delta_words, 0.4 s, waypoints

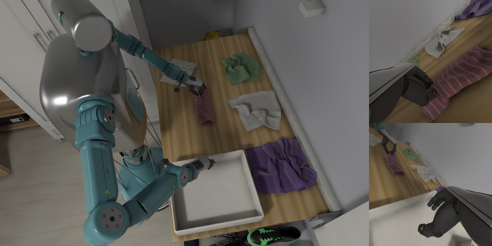R -37 978 395, -1 99 10, 82 -5 58, 50, tips 15 14 124, 21 79 125, 4 80 125. L -40 1097 896, 6 100 -4, -98 5 -19, 0, tips 17 -43 120, 21 -57 123, 4 -59 123. Base. Camera 1915, -9 84 54, 99 11 0

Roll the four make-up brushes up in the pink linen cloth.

R right 0 open 1t500500500i500501500m500500500 L right 5 up 2 tipnear 1 tipleft 3 close 1t500492497i500508497m501505499 B500500500
